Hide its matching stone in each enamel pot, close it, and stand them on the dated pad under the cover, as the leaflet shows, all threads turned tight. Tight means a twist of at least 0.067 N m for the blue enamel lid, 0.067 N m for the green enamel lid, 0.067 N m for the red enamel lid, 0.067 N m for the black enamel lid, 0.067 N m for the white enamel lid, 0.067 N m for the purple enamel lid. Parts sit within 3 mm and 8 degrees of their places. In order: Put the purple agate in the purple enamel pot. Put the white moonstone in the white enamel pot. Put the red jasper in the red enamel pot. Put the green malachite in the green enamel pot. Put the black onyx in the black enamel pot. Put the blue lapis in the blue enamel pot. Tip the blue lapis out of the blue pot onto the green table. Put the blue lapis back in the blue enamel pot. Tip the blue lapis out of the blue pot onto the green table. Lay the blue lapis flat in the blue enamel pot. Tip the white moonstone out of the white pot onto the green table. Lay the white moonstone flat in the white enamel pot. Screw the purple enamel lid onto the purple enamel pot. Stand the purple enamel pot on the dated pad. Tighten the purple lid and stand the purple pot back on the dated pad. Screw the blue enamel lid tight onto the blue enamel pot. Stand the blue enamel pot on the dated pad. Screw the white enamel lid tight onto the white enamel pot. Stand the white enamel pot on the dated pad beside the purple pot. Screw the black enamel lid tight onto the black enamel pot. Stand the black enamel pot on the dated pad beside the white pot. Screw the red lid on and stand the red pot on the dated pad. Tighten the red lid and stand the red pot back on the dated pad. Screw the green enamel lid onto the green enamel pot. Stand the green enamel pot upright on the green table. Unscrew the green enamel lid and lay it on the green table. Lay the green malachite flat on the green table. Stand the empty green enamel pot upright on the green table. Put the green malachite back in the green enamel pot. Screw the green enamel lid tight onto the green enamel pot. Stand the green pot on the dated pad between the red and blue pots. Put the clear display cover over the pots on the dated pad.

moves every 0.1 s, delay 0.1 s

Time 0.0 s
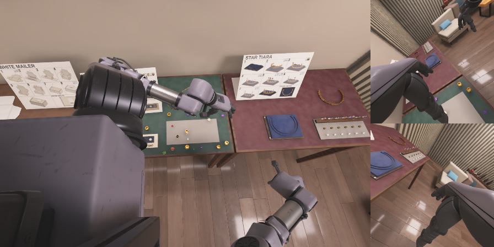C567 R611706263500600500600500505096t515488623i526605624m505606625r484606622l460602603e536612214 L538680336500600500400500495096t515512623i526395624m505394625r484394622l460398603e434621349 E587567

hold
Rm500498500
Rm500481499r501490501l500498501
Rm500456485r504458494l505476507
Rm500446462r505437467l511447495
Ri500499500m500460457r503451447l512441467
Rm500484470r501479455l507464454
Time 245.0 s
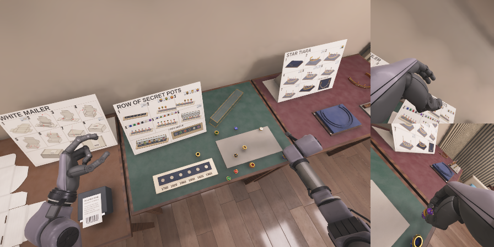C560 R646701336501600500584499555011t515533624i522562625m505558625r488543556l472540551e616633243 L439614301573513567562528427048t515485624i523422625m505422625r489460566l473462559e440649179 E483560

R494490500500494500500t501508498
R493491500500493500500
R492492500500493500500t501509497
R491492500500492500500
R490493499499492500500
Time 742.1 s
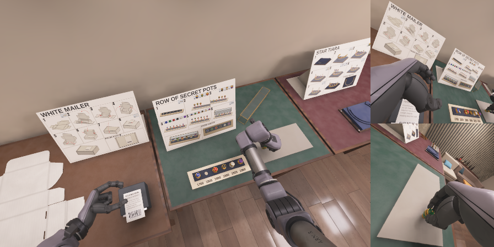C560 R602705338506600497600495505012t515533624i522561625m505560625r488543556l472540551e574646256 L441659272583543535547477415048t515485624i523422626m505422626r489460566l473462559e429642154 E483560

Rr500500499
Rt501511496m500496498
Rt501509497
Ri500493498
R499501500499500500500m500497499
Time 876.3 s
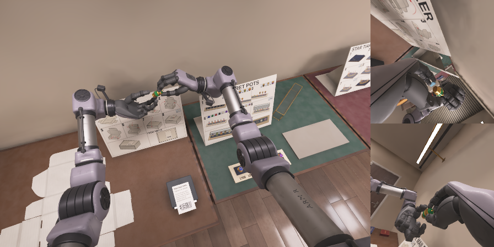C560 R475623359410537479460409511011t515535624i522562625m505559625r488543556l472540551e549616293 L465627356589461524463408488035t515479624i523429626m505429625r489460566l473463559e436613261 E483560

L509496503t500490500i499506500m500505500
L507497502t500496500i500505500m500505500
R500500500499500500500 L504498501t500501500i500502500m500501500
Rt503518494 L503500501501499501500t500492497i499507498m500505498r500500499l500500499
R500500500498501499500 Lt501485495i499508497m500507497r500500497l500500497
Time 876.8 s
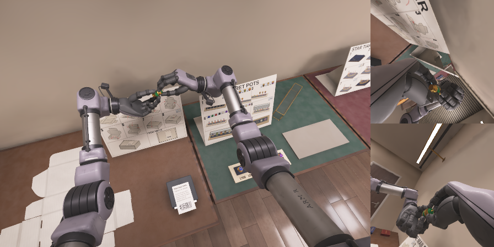C560 R475623359410538478459409512011t515535624i522562625m505559625r488543556l472540551e549615293 L468625357589461524463408488018t515471625i522437626m505437625r489460566l473463559e438613261 E483560

L501500500501499500500t501491497i500506498m500504498
R499500500499501500500 L500500500501499500500t501490497r500500497l500500497
R499500500499501500500m500493497 L500500500502499500500i499507498m500504498r500500497l500500498
R500500500498501500500t502518494 L500499500t501489497l500500498
R500500500497501499500 L500499499502499500500r500500497l500500498
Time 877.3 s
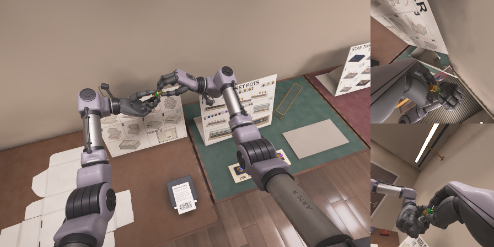C560 R475623359410538478459410514011t516534624i522561625m505559624r488543556l472540551e549617292 L468625357589461525464408485015t515469624i522438625m505439624r489460561l473462555e439615260 E483560

R500500500494503498500t502517494 L500499500505498501500m500504499l500499498
R500500499491505497500 L501499500508497502500t501489497i499508498r500499497l500499498
R500500499486507497500 L501500499511495503500
R500501499482509496500 L500500499513493504500
R499501499478510494500 L500500499516492504500t500489497m500505498r500499499l500499499
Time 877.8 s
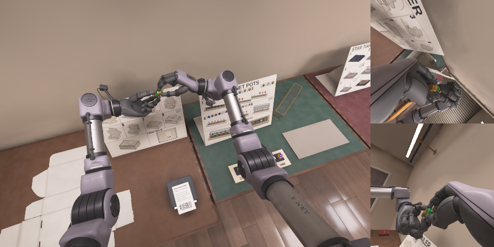C560 R475623359410538479457416532011t515534624i522561625m505559625r488543556l472540551e551624287 L468625357589461525468410471014t516468624i522438626m505439625r488459557l473462552e441619257 E483560

R499500499476511493500 L500500500518491505500
R499500500474513493500 L501499500520490505500t500488496i499509497r500499499l500499499
R500500499472514493500 L501499500522490505500t500489497i499508497r500499499l500499499
R499500499470516492500 L501500499523489506500t500490497m500504498
R499499500469516491500 L501500499524488506500i499507498
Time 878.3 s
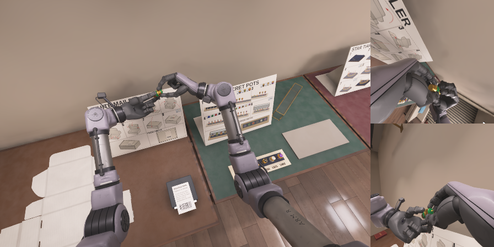C560 R476623358411540480460446574011t515534624i522561625m505559625r488543556l472540551e549634275 L468625357588461525484423438014t516468624i522439625m505439625r488457556l472460551e446629249 E483560

R499499500467517491500 L501500500525487506500t500491498i500506498m500503499
R499500500466517491500 L501500500525487507500t500489497i499508498m500505499
R499499500465517490500 L500500500526487507500
R499499500466516490500 L500500500526488507500t500490497
R498499501466516490500 L501501500525488506500t500491498i499507498m500504498
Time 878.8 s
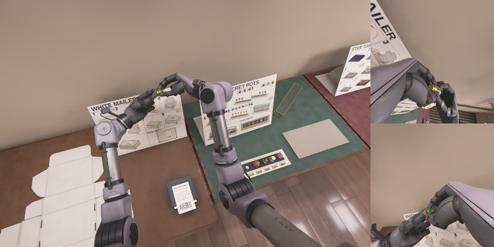C560 R476622358411543482482504598011t515534624i522561625m505559625r488543556l472540551e537636269 L468625357587459527508458410014t515468624i522438626m505439625r488457556l472460551e451636241 E483560

R498499501467515490500 L501501500524488506500t500493498i500506498m500503498
R499500501468514490500 L501501499524489506500t500494498i500505498
R499500501469514490500 L501501500523489506500t500495498m500502499
R498500500471513491500 L501501500521490506500
R498499500473512492500 L500501500520491506500t500491498i499508498m500505499
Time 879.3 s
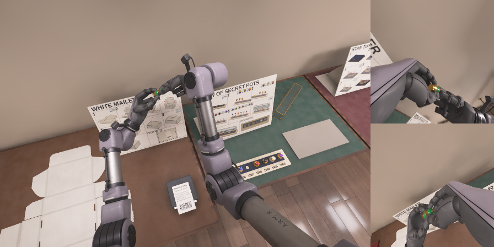C560 R475622358413545481512557581011t515534624i522561625m505559625r488543556l472540551e526627275 L469625357586457527530500405015t515468624i522438625m505439625r488457556l472460551e450637240 E483560

R499499500476511493500 L500500500518492505500t501486496i499510497m500507498
R499499501480509494500 L501500500515492504500t501485495m500506497
R499500500483507495500 L501500499512494503500t500486496m500506497
R499500500487505496500 L500500499510495503500t500490497i499508497m500504498
R499500500492503497500 Lm500505498
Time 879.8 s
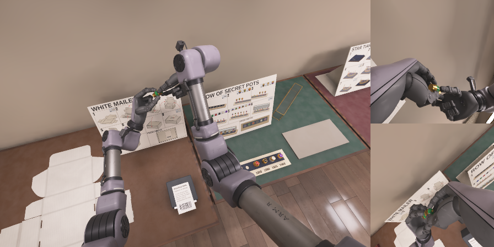C560 R475622358414546479530580552011t514534624i522561625m505560625r488543556l472540551e522617282 L469625356586456527541527413014t515468624i522438625m505439625r488457556l472460551e445632246 E483560

L500500500503499501500t500495499i500506498m500503499
hold
Lt500494498
Lt500495499i500504499m500502499
L501500500499501500500t500498500i500501500m500501500
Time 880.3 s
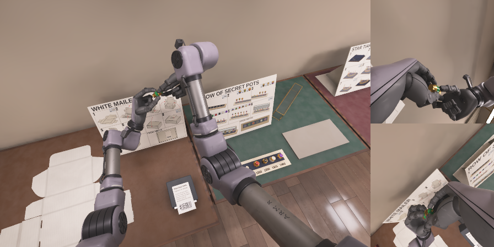C560 R475622358414547478533582548011t514534624i522561625m505560625r488543556l472540551e522615283 L469625356586456527543531415015t515469624i522439625m505440625r488457556l472460551e444630248 E483560

R500500500501499501500 Lt500501500i500499500m500499500
R499500500502499501500 L501500500498501500500
R499500500503499501500 L501500500497501499500t500501500m500499500
R500500500507497502500 L500500500494503498500t500501500i500499500m500499500
R500500500512494503500 L500500500491505497500t500503500i500497500m500497500
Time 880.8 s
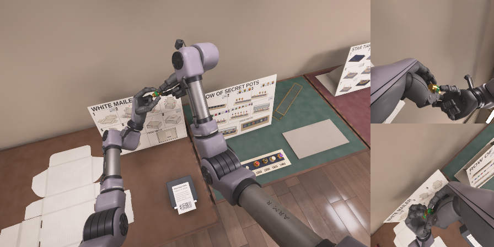C560 R475622359414547479531580551011t515534624i522561625m505560625r488543556l472540551e522616283 L469625356586456527541528413018t515470624i522436625m505438625r488457556l472460551e445631247 E483560

R500500500518491505500 L500500500486507496500t500504500i500496500m500496500
R500500499524488506500 L500500500482508495500m500496500
R501501499528486508500 L500499499479510495500m500498500
R501501499532485509500 L500499500476511494500m500498500r500502505l500501504
R501501500535484510500 L499499501473512493500t500501500r500503506l501503505
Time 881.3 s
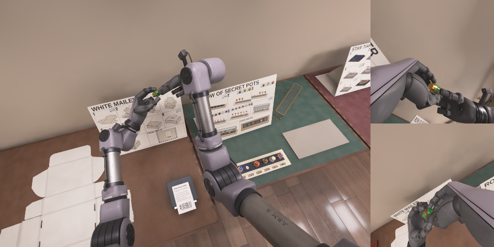C560 R475622358414546479510555583011t515534624i522561625m505560625r488543556l472540551e524624277 L469625356587458526528498404026t515474624i522432625m505433625r488457556l472460551e449636241 E483560

R501501499537482511500 L499499501471513492500r500502508l501502506
R501501500539481512500 L499499501470514491500i500499500l500501505
R501501500541481512500 L500499501469514491500r500500504
R501501500541481512500 L500499501469515492500
R501502500541480512500 L500499501469515492500l500500501
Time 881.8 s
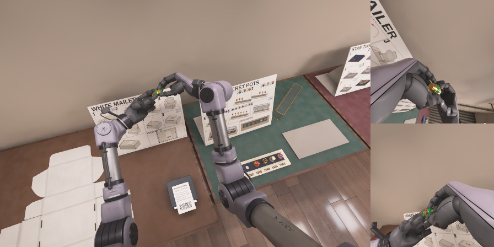C560 R475622358412543482474489596011t515534624i522561625m505560625r488543556l472540551e536636269 L469625356587459527502447415028t515475624i522431626m505432625r489460565l473462559e451636241 E483560

R501502502540480512500 L499500501469515492500
R501501502538481512500 L499500501471514492500
R501500502536483511500 L499499501473513493500
R501500501534484510500 L499499501474513493500
R501499501530485509500 L500499501477512494500
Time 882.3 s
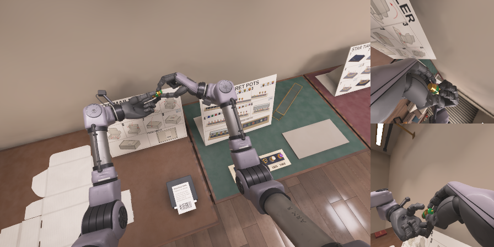C560 R475623358410540481456428554011t515534624i522561625m505560625r488543556l472540551e550633278 L469625357588461526475414455028t515475624i522431626m505432625r489460566l473462560e445627251 E483560

R501499502526486508500 L500499501480510495500
R501499501522488506500 L500500500484508496500
R500499500517491505500 L500500500488506497500
R500499499510494503500 L500500500493504498500
hold
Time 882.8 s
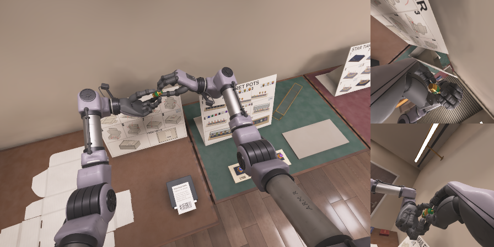C560 R475623359410537479460409512011t515534624i522561625m505559625r488543556l472540551e549618292 L468625357589461525463408487028t515475624i522431626m505432625r489460566l473462560e439615260 E483560

hold
hold
L500500500
hold
hold
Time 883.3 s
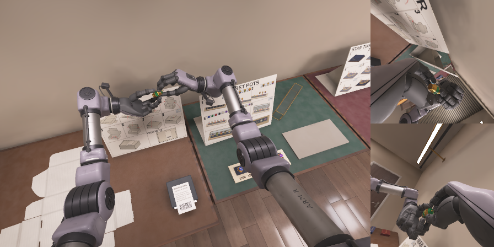C560 R475623359410538478459409511011t515534624i522561625m505559625r488543556l472540551e549615293 L468625357589461524463408488028t515475624i522431626m505432625r489460566l473462560e439614261 E483560

R499500500499501500500 L500501500t500499501i500502500m500501501
R499500500499501499500 L500502500t500496501i499506500m500504501
R499500500499501499500 L499502500501499501500t500495500m500505500
R499499500499501499500 L499501500i500503500
R500500500498502499500t503517494i499491497 L500501500502499501500t501491498i500504499m500505498r500500499l500500499
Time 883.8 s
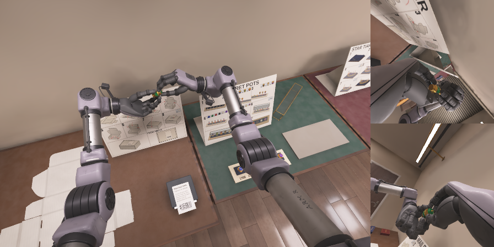C560 R475623359410538479459410513011t515534624i522561625m505559625r488543556l472540551e549616292 L468625357589461524464408487020t515471625i522437626m505436626r489460566l473462560e439614261 E483560

Lt502483495i499508498m500508497r500500497l500500497
R500500500498501500500 Lt503477492i499511496m500510496
L500500500501499500500t502480493m500507497r500500497l500500497
R499499500499501500500 L500500500502499500500t502482494i499510497r500500497l500500498
R500499499498501500500 L500500499502499501500t501483495i499509497m500506498l500500498
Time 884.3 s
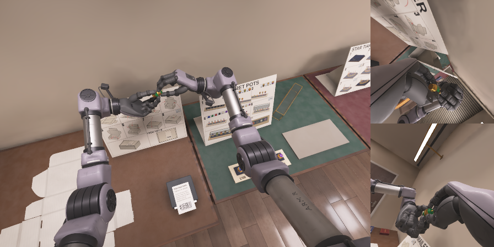C560 R475623359410539479458411516011t516534624i522561625m505559625r488543556l472540551e549619291 L468625357589461525464408484014t515468624i522438625m505440624r489460562l473462556e439615260 E483560

R500499500494503499500 L500500499505498502500t501485495i499508497m500505498r500500497l500500498
R500499500490505498500 L500500500508496502500t501486496i499507498m500504499l500499498
R500500499486507496500 L500501499511495503500t501488497i500506499m500503499r500499497l500499498
R500500499482508495500 L500500499513494503500t501489497l500499498
R499500500479510494500 L500500500516492504500t501491497i500505498m500502499r500499498
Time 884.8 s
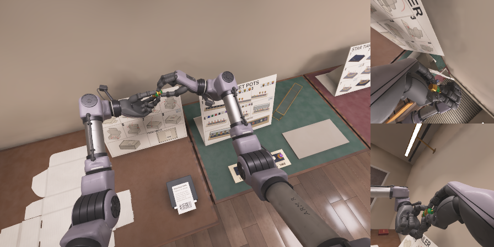C560 R475623359410539480456417533011t516534624i522561625m505559625r488543556l472540551e550624286 L468625357589462525469410471014t515468624i522438626m505440625r488459558l473461553e441620257 E483560

R499500500476512494500 L500500500518491505500t500493498i500504498m500501499r500499499l500499499
R500500499474513493500 L501500499520490505500t500495499i500503499m500501500r500499500
R500500499471514492500 L501500499522489506500t500494499i500505499l500499500
R500500500470515492500 L501500499523489506500t500490497i499507498m500504499
R499499500468516492500 L500500500524488506500r500499499
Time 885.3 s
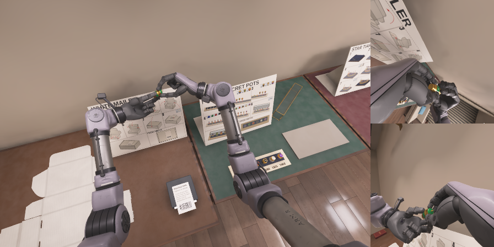C560 R475623358411542480459448575011t515534624i522561625m505559625r488543556l472540551e548635275 L468625356588461526485424437015t515468624i522437625m505439625r488458557l472460552e446630249 E483560

R499499500467517491500 L500500500525488506500t500492498i500505499m500503499l500500499
R499499500466517490500 L500501500526487507500t500493498i500504499m500502499
R499500501466517490500 L500501500526487507500t500494498i500505499
R499500501466516490500 L501500500525488506500i500504499r500500501l500500501
R499500501467516490500 L501501500524488506500t500495499m500502499
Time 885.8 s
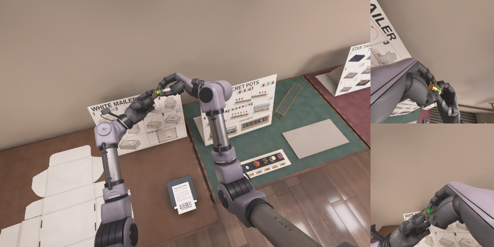C560 R475622358412544481485511598011t515534624i522561625m505559625r488543556l472540551e533634270 L469625356587459527511462408015t515468624i522437626m505439625r488457556l472460551e451637240 E483560

R499500500467516490500 L500501500524488506500i500505498r500501501
R499500500468515490500 L501501499524489506500t500493498i500506498m500503499
R499500501469514491500 L501500499523489506500r500500499l500500499
R499500501472512492500 L501500500521490506500
R499500500474511492500 L501501500519491506500t500492498i499507498m500504498
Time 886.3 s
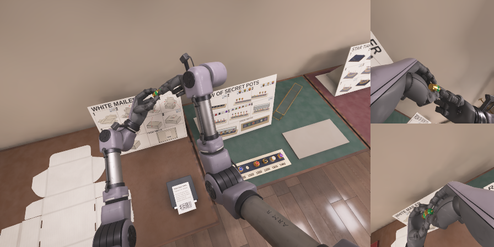C560 R475622359413545480512558581011t515534624i522561625m505559625r488543556l472540551e525627275 L469626356586457528531500405015t515467624i522437625m505439625r488458556l472460551e450637240 E483560

R499500500477510493500 L500500500517492505500t500491498i499508498m500505498
R499500501480509493500 L500500500515493504500t500491497
R500500500483507494500 L500500500513494503500t500490497
R500500500486505496500 L500500500510496503500t500493498i500506499m500504499
R500500500492503498500 L500500500505498502500t500494499m500503499
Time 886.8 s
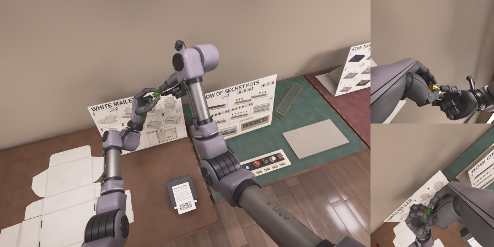C560 R475622359414547478530580552011t515534624i522561625m505560625r488543556l472540551e522617282 L469626356586456527542528413014t515467624i522437625m505439625r488457556l472460551e445632246 E483560

L500500500502499501500t500496499i500505498m500502499
Lt500496499i500503499r500500501l500500501
Lt500497499m500501499r500501502l500500502
Lt500498500i500502500
Lt500499500i500501500m500501500r500500499l500500499
